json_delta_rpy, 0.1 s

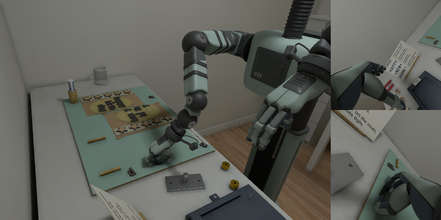R 564 -26 7, 0 0 -100, 97 -23 0, 14, tips 14 20 90, 15 58 91, 5 36 59, -8 34 52. L 504 296 347, 0 0 -100, -100 0 0, 81, tips 13 10 103, 18 -89 104, 3 -89 105, -11 -90 102. Base. Camera 856 492 584, -44 -74 -50, -87 49 5

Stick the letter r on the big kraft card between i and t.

{"right": {"position": {"x": 0.1, "y": 0.1, "z": 4.1}, "grip": 0.00, "index": {"index_x": 0.1, "index_y": -1.1, "index_z": 0.2}, "middle": {"middle_x": 0.0, "middle_y": 0.0, "middle_z": -1.3}}}
